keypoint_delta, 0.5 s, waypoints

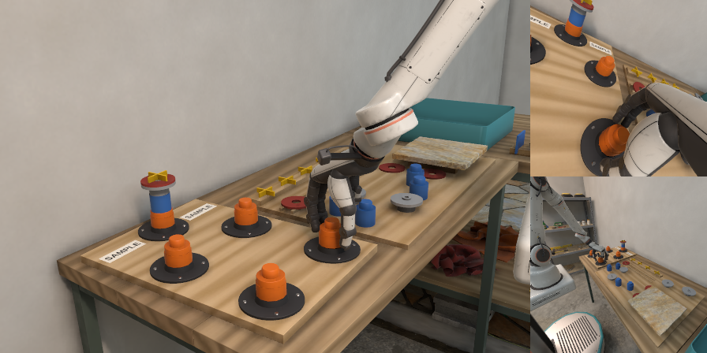R 118 473 976, -1 100 -1, -42 1 91, 71, tips 21 20 177, 33 113 178, 9 113 178, -14 57 94, -30 55 85. Base. Camera 1355, -1 34 94, 100 4 0

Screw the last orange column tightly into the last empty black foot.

R500500500492500517508500483t500510500i500489500m500490500r500500499l500500500 B500500500
